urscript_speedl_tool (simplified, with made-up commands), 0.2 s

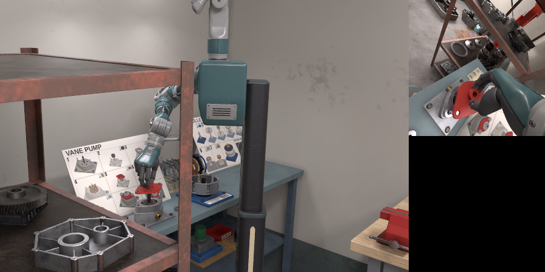R -193 562 1598, -5 100 2, -36 0 -93, 23, tips 15 27 124, 24 65 126, 6 65 125, -10 43 56, -22 41 51. Base. Camera 706, 1 23 97, 100 -3 0

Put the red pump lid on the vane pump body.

speedl(in_tool([0.000, -0.001, 0.028, -0.07, 0.10, 0.02]), a=5)
rq_move(231)
set_thumb([0.000, 0.000, 0.000])
set_index([0.000, 0.000, 0.000])
set_middle([0.000, 0.000, 0.000])
set_ring([0.000, 0.000, 0.000])
set_little([0.000, 0.000, 0.000])
set_base([0.000, 0.000, 0.00])
